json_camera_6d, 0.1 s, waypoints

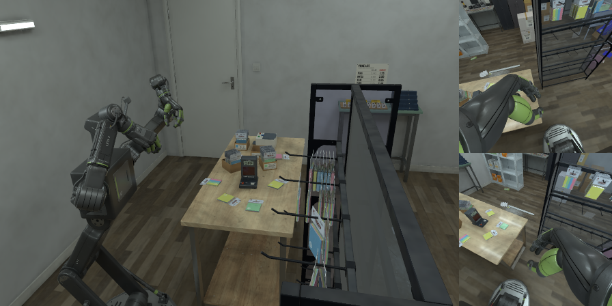R -314 -18 1395, -1 60 80, 99 13 -9, 19, tips 15 30 124, 23 63 125, 6 64 126, -10 40 66, -21 39 59. L -275 -136 1669, -15 99 -5, -99 -14 7, 19, tips 15 -30 124, 23 -64 125, 6 -64 126, -10 -41 66, -21 -39 60. Base. Camera 1091, -4 -91 -40
{"right": {"position": [-0.314, -0.018, 1.395], "rotation": [0.162, -0.789, 0.593, 0.987, 0.134, -0.091], "gripper": 0.019, "thumb": [0.015, 0.030, 0.124], "index": [0.023, 0.063, 0.125], "middle": [0.006, 0.064, 0.126], "ring": [-0.010, 0.040, 0.066], "little": [-0.021, 0.039, 0.059]}, "left": {"position": [-0.275, -0.136, 1.669], "rotation": [-0.065, -0.059, -0.996, -0.987, -0.142, 0.073], "gripper": 0.019, "thumb": [0.015, -0.030, 0.124], "index": [0.023, -0.064, 0.125], "middle": [0.006, -0.064, 0.126], "ring": [-0.010, -0.041, 0.066], "little": [-0.021, -0.039, 0.060]}, "base": [0.000, 0.000, 0.000]}

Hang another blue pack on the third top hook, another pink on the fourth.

{"right": {"position": [-0.314, -0.017, 1.394], "rotation": [0.165, -0.789, 0.592, 0.986, 0.136, -0.094], "gripper": 0.019, "thumb": [0.015, 0.030, 0.124], "index": [0.024, 0.064, 0.125], "middle": [0.006, 0.064, 0.126], "ring": [-0.010, 0.040, 0.065], "little": [-0.021, 0.040, 0.059]}, "left": {"position": [-0.275, -0.136, 1.668], "rotation": [-0.062, -0.056, -0.997, -0.988, -0.139, 0.069], "gripper": 0.020, "thumb": [0.015, -0.030, 0.124], "index": [0.024, -0.065, 0.125], "middle": [0.006, -0.065, 0.126], "ring": [-0.010, -0.041, 0.064], "little": [-0.021, -0.039, 0.059]}, "base": [-0.021, 0.034, 0.005]}
